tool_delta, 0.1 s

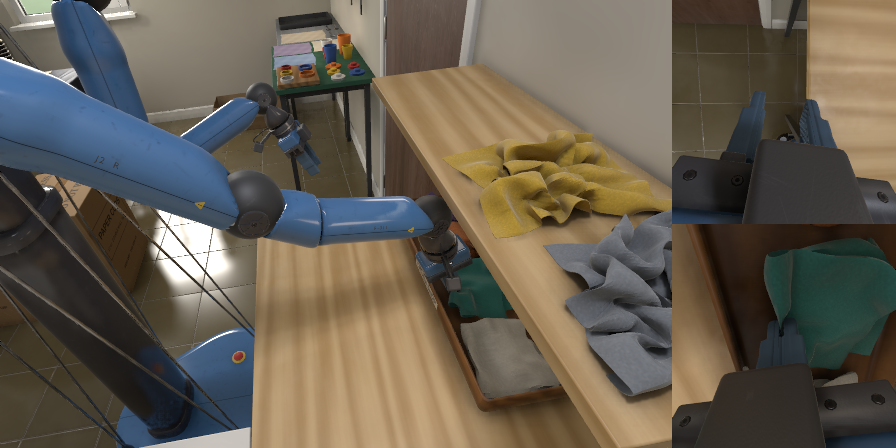R 203 634 519, 31 95 7, 92 -31 23, 3. L -102 525 873, 47 88 -1, -3 0 -100, 36. Base. Camera 668, -5 65 76, 100 8 0

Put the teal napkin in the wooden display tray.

R499497499503502490503 L500500500 B500500500
